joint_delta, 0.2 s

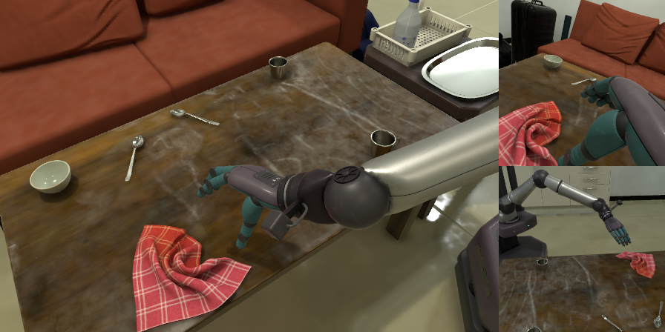R joints -19 57 6 52 107 -40 -68, 832 202 140, 50 12 -86, 72 -61 33, 92, tips 15 -7 125, 21 100 125, 4 100 125, -12 101 122, -28 100 105. Torso joints 234. Camera 691 525 639, 18 -65 -74, -98 -21 -5

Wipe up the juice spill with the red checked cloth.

R495437500582499475522501t499499500i500501500m500500500r500501500l500501500
